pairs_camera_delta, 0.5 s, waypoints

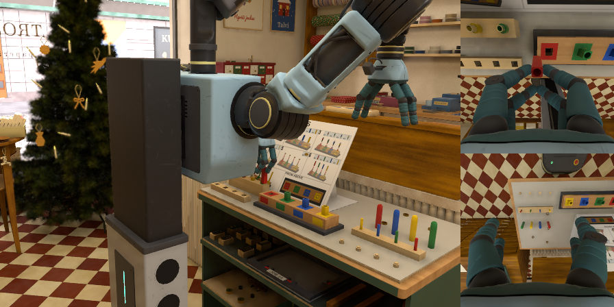R 367 -89 958, -2 97 23, -61 -19 77, 112, tips 19 -66 131, 19 66 131, -19 66 131, -19 -66 131. L 100 52 1315, -3 97 23, 61 20 -77, 11, tips 19 13 130, 19 -14 130, -19 -7 128, -19 6 128. Base. Camera 481, 1 -97 -23

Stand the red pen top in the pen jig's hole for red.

R: position x=-1 y=+0 z=+0 rotation rx=+0.1 ry=+0.0 rz=+0.1 | L: position x=+21 y=+15 z=-14 rotation rx=-0.2 ry=+0.1 rz=-0.6 grip=-11 thumb thumb_x=+0 thumb_y=-7 thumb_z=-2 index index_x=+0 index_y=+12 index_z=-5 middle middle_x=+0 middle_y=+5 middle_z=-2 ring ring_x=+0 ring_y=-5 ring_z=-2 | base forward=+0 left=+0 turn_left=+0.0
